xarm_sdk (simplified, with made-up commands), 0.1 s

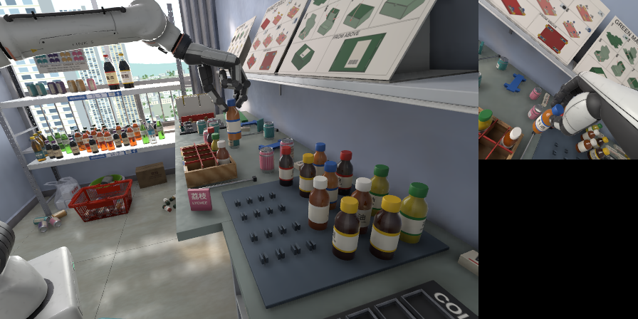R 715 -86 1104, 23 -8 -97, 92 -32 24, 18, tips 22 45 176, 34 84 178, 9 85 177, -14 60 80, -31 59 72. Base. Camera 291 -667 1219, 55 74 -39, 78 -63 -8
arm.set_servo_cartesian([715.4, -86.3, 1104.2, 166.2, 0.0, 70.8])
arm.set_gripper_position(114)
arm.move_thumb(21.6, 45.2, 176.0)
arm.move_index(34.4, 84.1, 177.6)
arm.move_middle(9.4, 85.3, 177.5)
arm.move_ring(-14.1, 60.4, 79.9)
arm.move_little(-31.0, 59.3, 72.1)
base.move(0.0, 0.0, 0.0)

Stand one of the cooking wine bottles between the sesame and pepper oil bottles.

arm.set_servo_cartesian([718.5, -36.3, 1111.2, 166.4, -0.5, 72.0])
arm.set_gripper_position(22)
arm.move_thumb(23.3, 62.4, 170.3)
arm.move_index(32.6, 75.5, 174.9)
arm.move_middle(8.8, 76.4, 173.8)
arm.move_ring(-14.4, 60.8, 79.8)
arm.move_little(-30.3, 59.3, 71.9)
